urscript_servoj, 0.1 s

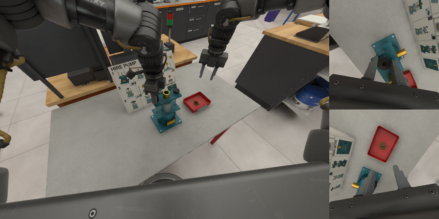R joints 127 24 -135 89 -62 34 -3, 582 -279 257, 0 1 -100, -46 -89 -1, 44. L joints 124 -3 -117 97 -57 30 85, 478 -5 232, 0 0 -100, 96 -29 0, 30. Torso joints 718. Base. Head -6 53. Camera 124 -8 606, 60 -7 -79, -11 -99 0
servoj([2.2223, 0.4143, -2.3625, 1.5476, -1.0832, 0.6015, -0.0442]) # right
rq_move(153) # right
servoj([2.1614, -0.0579, -2.0366, 1.6986, -1.0004, 0.5217, 1.4766]) # left
rq_move(184) # left
set_torso([0.718])
set_base([0.000, 0.000, 0.0000])
set_head([-0.1115, 0.9176])

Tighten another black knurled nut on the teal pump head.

servoj([2.2043, -0.0770, -2.1044, 1.7106, -0.9061, 0.5464, 0.9863]) # left
rq_move(210) # left
set_base([0.000, 0.000, -0.0002])
